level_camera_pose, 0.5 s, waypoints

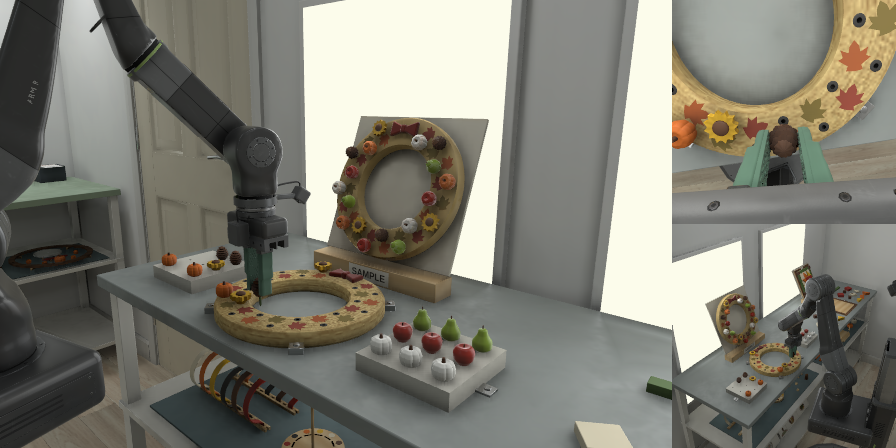R -130 300 816, 0 100 0, 66 0 -75, 25. Base. Camera 384, 0 23 97, 100 0 0
R468575454500600500566500425025 B500500500

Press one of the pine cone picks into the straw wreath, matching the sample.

R467579454500600500566500425016
